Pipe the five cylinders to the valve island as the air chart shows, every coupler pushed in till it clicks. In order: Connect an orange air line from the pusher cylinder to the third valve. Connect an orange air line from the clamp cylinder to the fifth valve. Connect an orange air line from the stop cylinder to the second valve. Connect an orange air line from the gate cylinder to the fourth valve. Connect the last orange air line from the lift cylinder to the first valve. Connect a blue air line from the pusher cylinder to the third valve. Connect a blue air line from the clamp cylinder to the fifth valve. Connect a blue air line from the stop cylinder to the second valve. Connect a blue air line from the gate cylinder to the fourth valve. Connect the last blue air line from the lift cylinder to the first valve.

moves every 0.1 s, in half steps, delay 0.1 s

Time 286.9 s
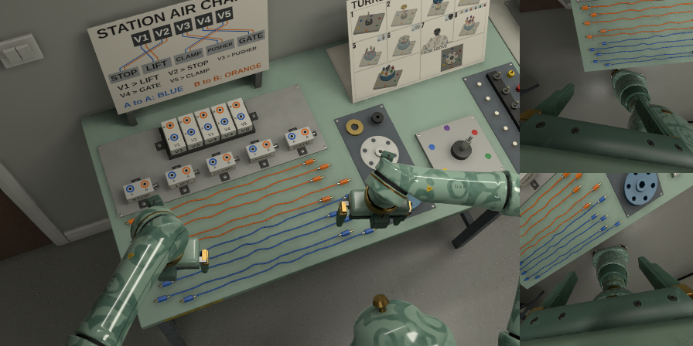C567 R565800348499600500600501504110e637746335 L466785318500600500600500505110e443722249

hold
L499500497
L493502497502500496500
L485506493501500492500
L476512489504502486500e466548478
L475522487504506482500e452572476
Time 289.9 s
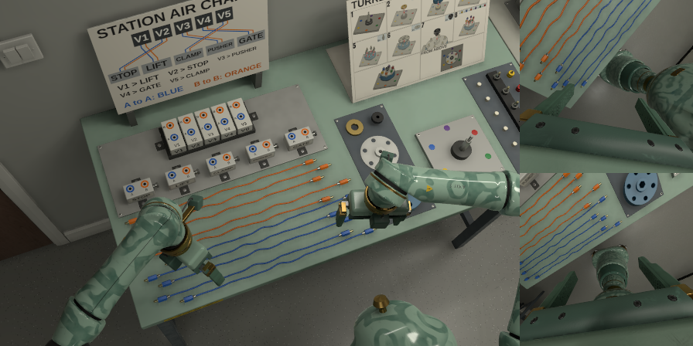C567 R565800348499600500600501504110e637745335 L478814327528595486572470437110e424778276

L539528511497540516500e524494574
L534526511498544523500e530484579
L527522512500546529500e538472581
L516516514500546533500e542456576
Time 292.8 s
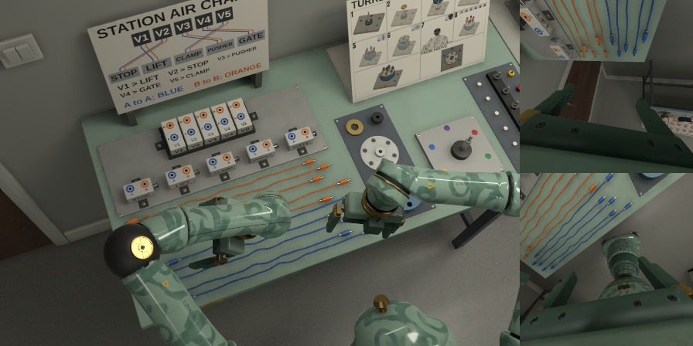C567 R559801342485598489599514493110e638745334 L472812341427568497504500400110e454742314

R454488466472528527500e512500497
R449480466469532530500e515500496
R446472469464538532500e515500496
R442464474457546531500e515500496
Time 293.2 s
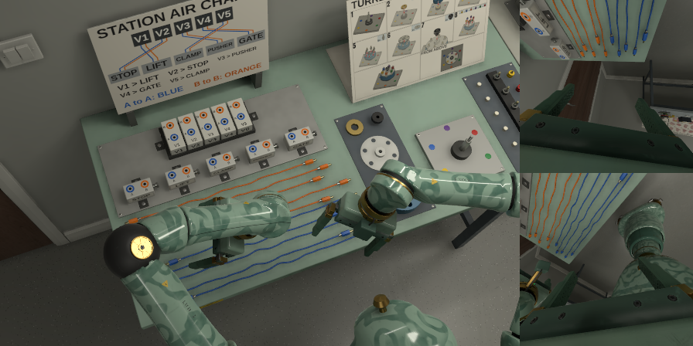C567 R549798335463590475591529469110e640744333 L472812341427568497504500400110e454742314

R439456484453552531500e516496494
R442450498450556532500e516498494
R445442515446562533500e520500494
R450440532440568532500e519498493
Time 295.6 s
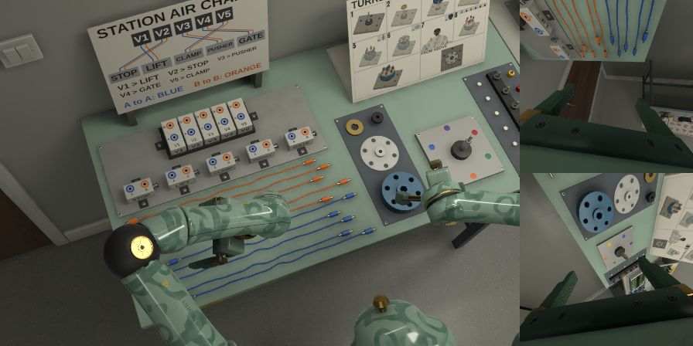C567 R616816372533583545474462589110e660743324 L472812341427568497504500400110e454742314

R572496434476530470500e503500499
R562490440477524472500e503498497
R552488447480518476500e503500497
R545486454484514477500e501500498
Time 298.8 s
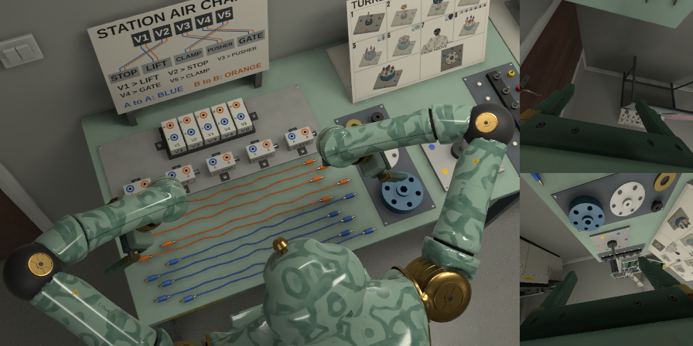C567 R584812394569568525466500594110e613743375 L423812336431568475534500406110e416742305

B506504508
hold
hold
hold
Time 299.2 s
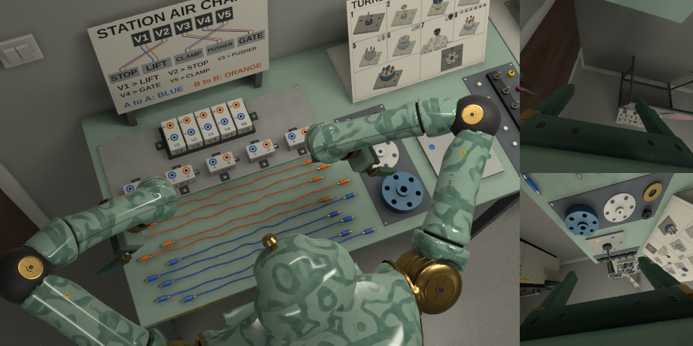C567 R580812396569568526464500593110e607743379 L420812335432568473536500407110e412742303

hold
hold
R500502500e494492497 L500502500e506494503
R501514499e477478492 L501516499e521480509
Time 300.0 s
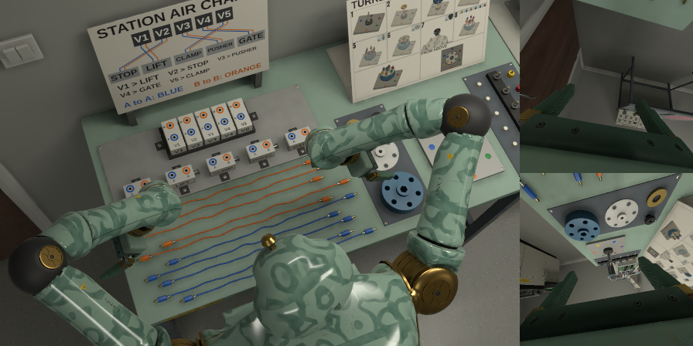C567 R580820397569568526464500593110e600739377 L420820335432568473536499407110e418738307

R501532499e479508491 L501532499e519512507
R501520496e496516493 L503522497e504518498
L503508497501500501500
L501498499
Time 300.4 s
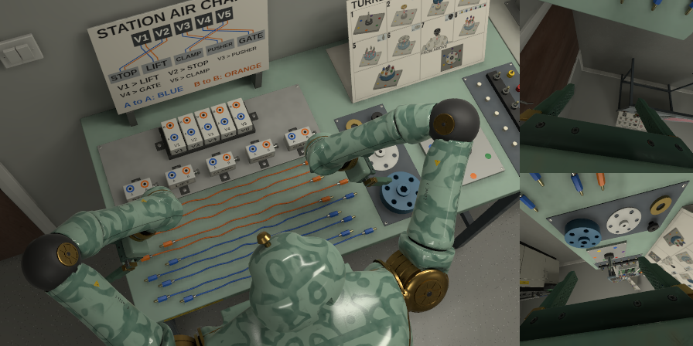C567 R580827396568568526464501593110e596741375 L420827335432568473536499407110e423740309

hold
hold
hold
E496502
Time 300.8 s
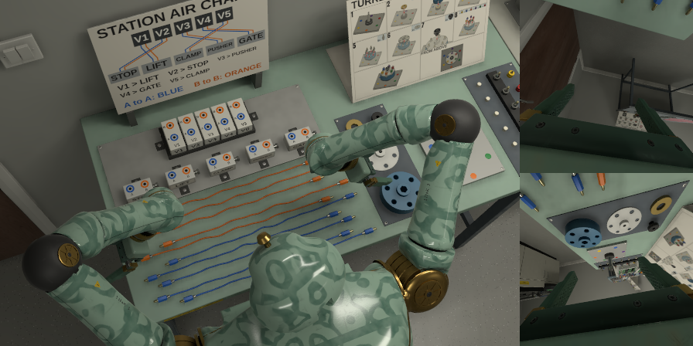C567 R580826396568568526464500593110e596741375 L420826335432568474536500407110e423740308

E477512
E449526
E425538
E419540
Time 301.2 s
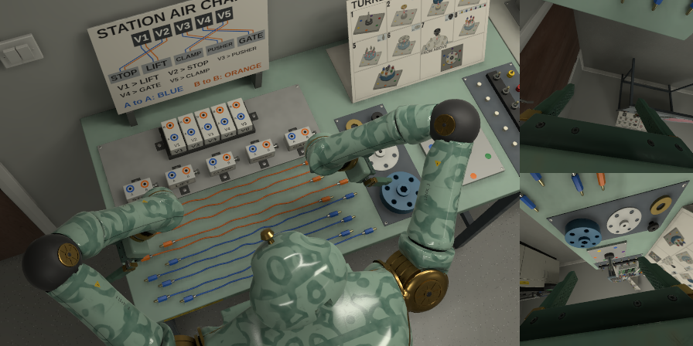C567 R580826396568568526464500593110e596741375 L420826335432568474536500407110e423740309

E437531
hold
hold
hold
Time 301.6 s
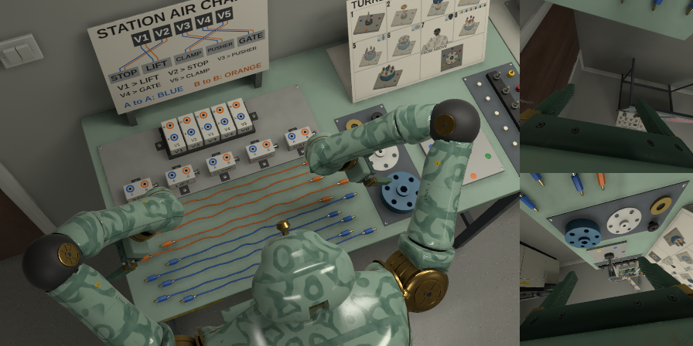C567 R580826396568568526464500593110e596741375 L420826335432568474536500407110e423740309

hold
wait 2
R498500499 L500500500
R490506503e498512510 L503506508
R480516507500500500460e491528522 L508516518500500500460e495522519
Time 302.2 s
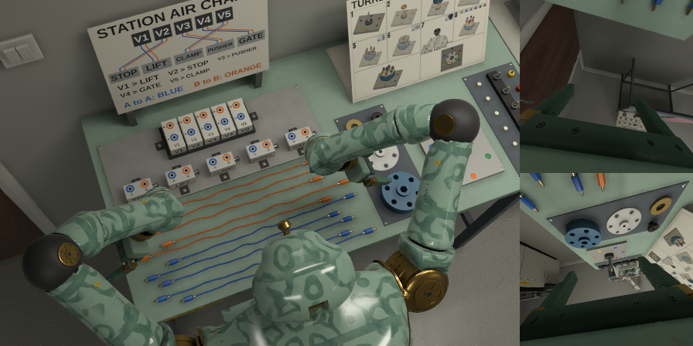C567 R579827396568568526464500593110e596741375 L420827335432568473536500407110e423740309

R462530515500500500460e476546536 L514530535500500500460e488546536
R440544522500500500460e459564544 L519542552501500498460e489564551
R420556529500502500460e437574547 L525554569501500498460e496586565
R408562533502502501460e415572536 L531562581500500500468e511586571
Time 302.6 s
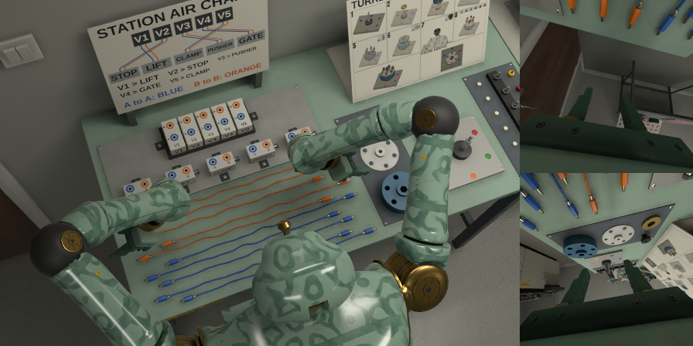C567 R569834400569568525465501594047e590750382 L424834345432568473536500407034e422749316

R403562535501500503487 L533564586500502500500e530576572
R404560534e423576517 L532560583
R419554527e439576513 L528554571
R441548520 L522548555
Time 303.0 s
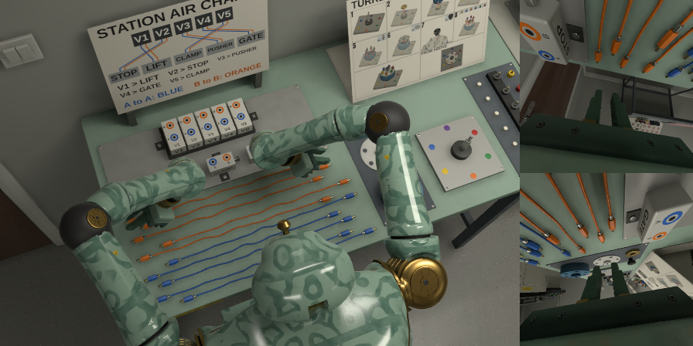C567 R549847407569568524466501594019e572766388 L430848362432568473536499407017e428766332

R463536514 L515538534
R481526505 L509526516
R493514502 L504514506
R498506499 L502506501
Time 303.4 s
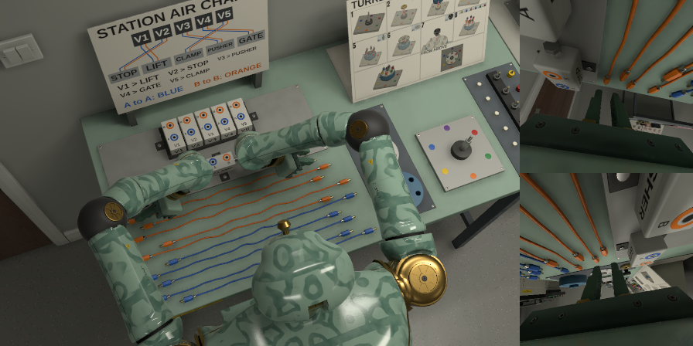C567 R542855410569568525466501594019e564776389 L433855369432568473536499407017e433775338

R500502500
hold
hold
hold
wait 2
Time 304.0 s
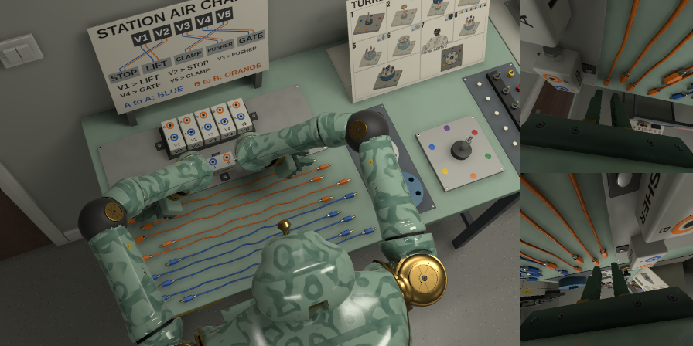C567 R542855410568569525465500594019e564777389 L433856369432568474535500406017e433775338

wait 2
R503514499 L489514496500498500500e485520494
R504528500502500501500 L479528494502496501500e477540493
R503530499 L482532495e482538495
R500526500 L492528499500498500500
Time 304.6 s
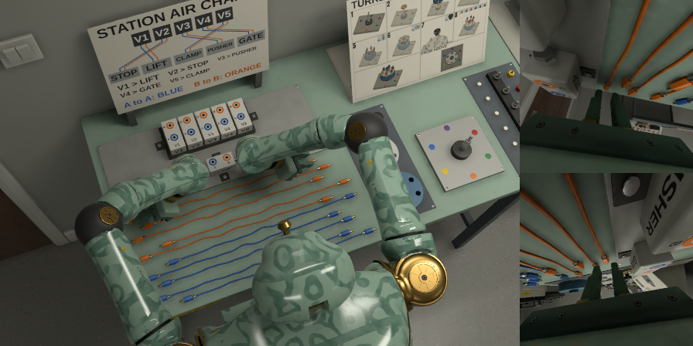C567 R542859410568569525465500594019e564779389 L430860368432568473537500407017e430780337

R501520498 L498520499
R501516498e506520502 L501516498
Re507518503 L501508498
hold
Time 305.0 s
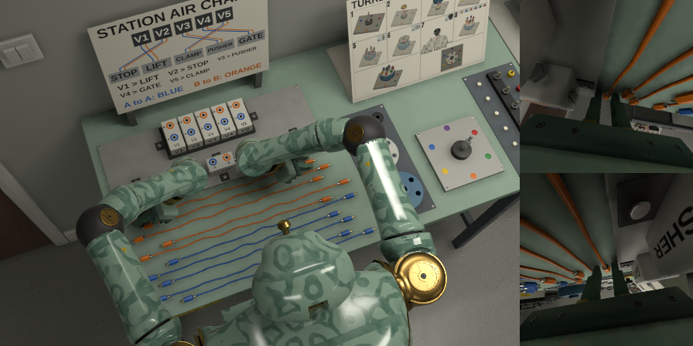C567 R542863410568569526465499594018e563783390 L430864368432568472538500407017e430784337

hold
hold
R501506498500502500481 L501504498500500500483
hold
R499506502499500502500
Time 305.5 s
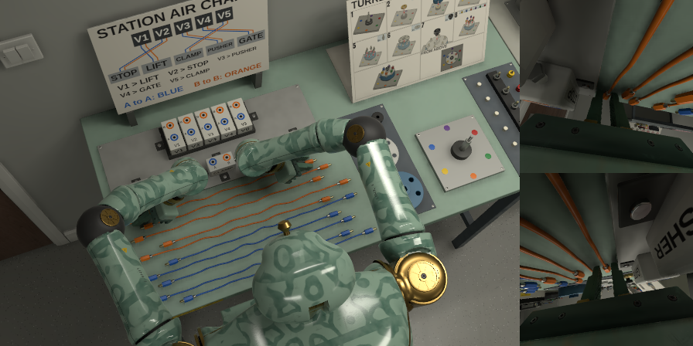C567 R542863410569568526466499594011e564784390 L430864368432568473537500407012e430784337

hold
hold
hold
R496496499499502504500 L504492501501498496500
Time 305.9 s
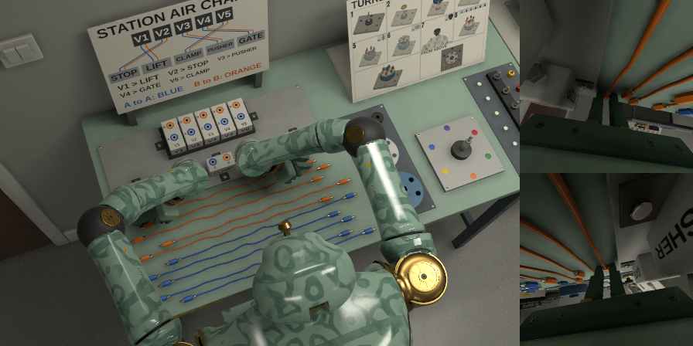C567 R542863410569568525466500594011e564784390 L430864368431567473537500407012e430784337

R493484497497504507500 L510478506503496493500
R487470495496510516500 L520460516508492486500
R485464490495516524500 L530448522510484478500
R482466491493524536500 L540442535517476468500
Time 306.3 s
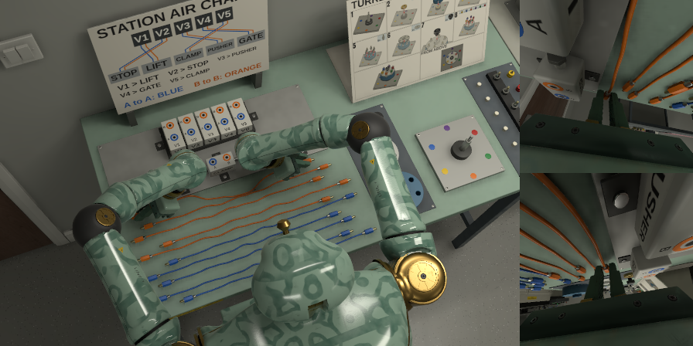C567 R540859409564574520471499596011e566781390 L433858371438574472542501409012e429781336

R479468494489530545500 L545440550524470460500
R476470495491534552500 L546442558527468457500
R477472498494536554500 L547444561532466456500
R477472500498536555500 L548446565535466458500
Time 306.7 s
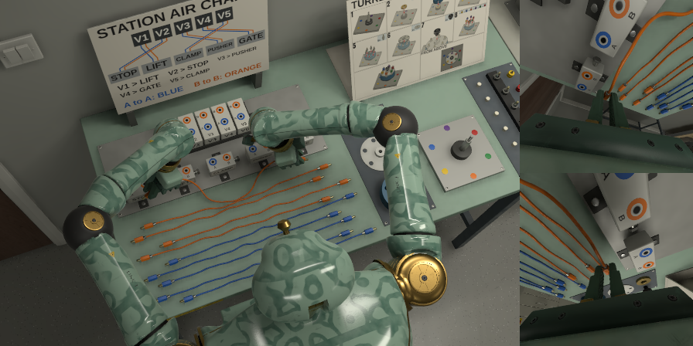C567 R535852408537593504493499600011e579777392 L442846382469592477561501421012e427774334

R476472501503534555500 L546448569539466459500
R475470503505534553500 L547456572542466463500
R474468505507534554500 L548466576543466465500
R475466510512536554500 L548480583545464468500
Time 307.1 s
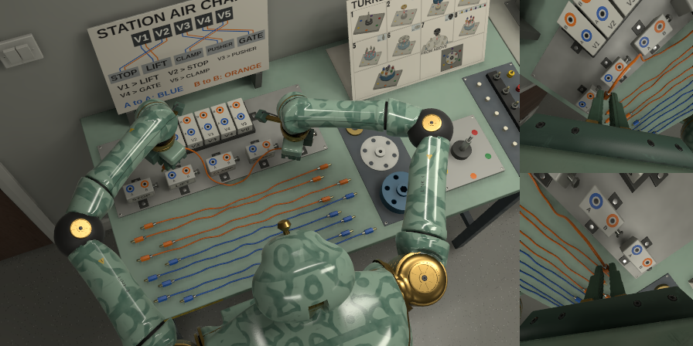C567 R530845409498600501520499598011e597777391 L453836397500600501580501440012e423773331

R476468512516536553500 L550490588548464471500
R474470511521534551500 L549498590551466474500
R473476515524534550500 L547502591551466479500
R469486518523532545500 L544508586550466483500
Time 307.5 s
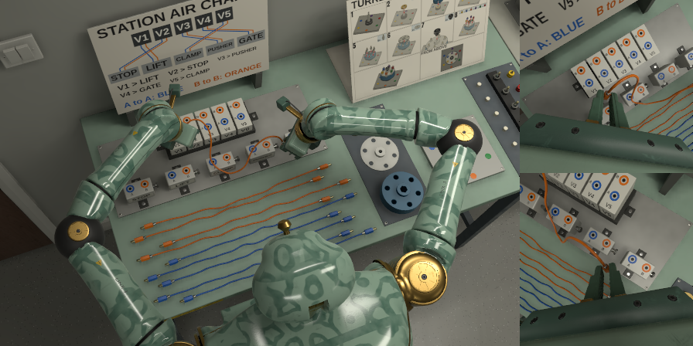C567 R524838412463591519545499589011e613781387 L463834416514592537593501463012e422778331

R469496520524528539500 L542512580546470486500
R468510518521522529500 L534518567536478490500
R471522515514516520500 L526526551524486492500
R479530511508508512500 L516530536514492497500
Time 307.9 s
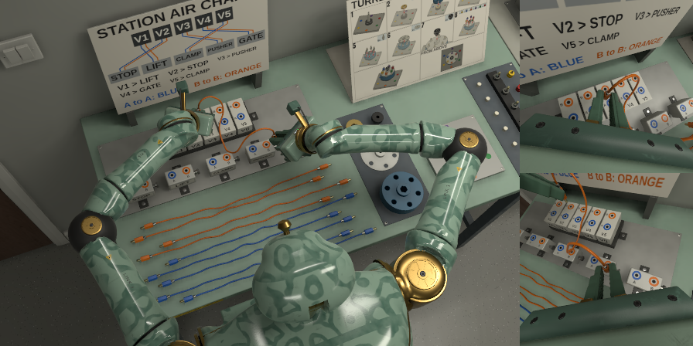C567 R518838416447575540562501579011e618788385 L471837432512576564598500482012e426784335

R484530509 L508530523
R489522506 L504524512
R493514506 L502514507
R497508503 L501506503
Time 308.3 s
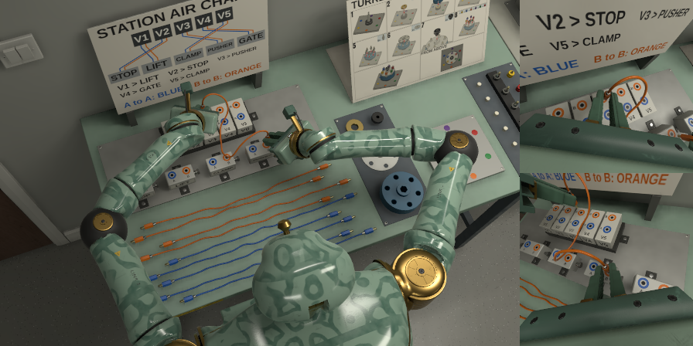C567 R514844419446572543563501577011e615793386 L472842437511573567599500484012e431789338

L502502501
hold
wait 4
R499498497
hold
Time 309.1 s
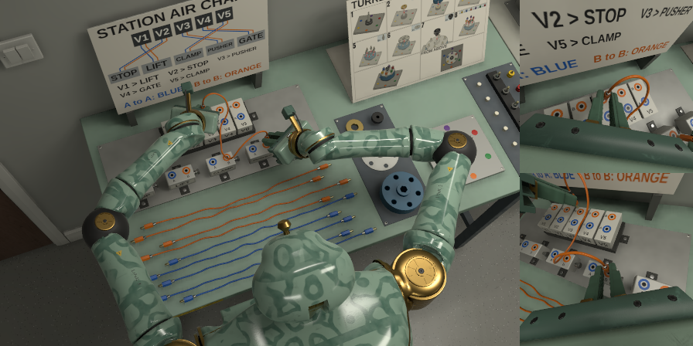C567 R514845419446572543563501577011e615793387 L472843438511573567599500484012e431790338

hold
hold
R501500498 L500504500e502494501
R501504498 L498510499502500501500
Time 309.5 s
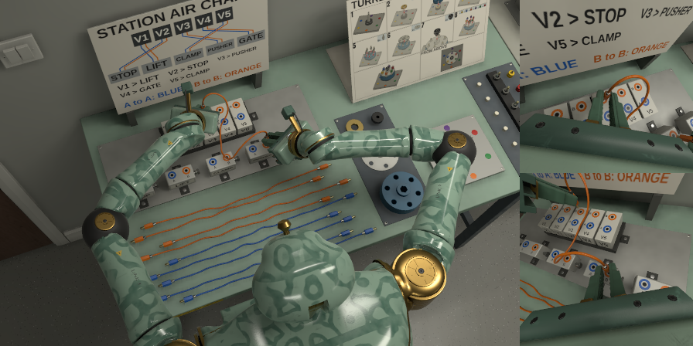C567 R514844419446572543563501577011e615793387 L472843438511573567599500484012e431790338

R501506498502500501500 L498512499
R500508500 L498512499
R500508500 L500510500
R501510498 L500510500
